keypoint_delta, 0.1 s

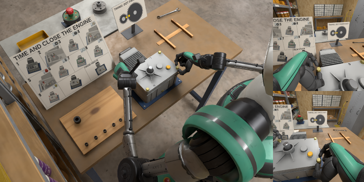R 197 918 656, -55 83 -13, -23 0 97, 11, tips 17 28 106, 18 66 108, 7 43 74, -10 40 66, -22 39 59. L -22 918 639, 40 82 41, 72 0 -70, 12, tips 17 -28 107, 18 -66 108, 6 -44 74, -10 -40 66, -21 -39 60. Base. Camera 1926, 0 87 50, 100 0 0

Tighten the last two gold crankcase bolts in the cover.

R493500520521499469508499454t500501500i501500500m500500500r500500500l500500500 L517501489473500532453500519t501500500i500501500m500500500r500500499l500500500 B500500500
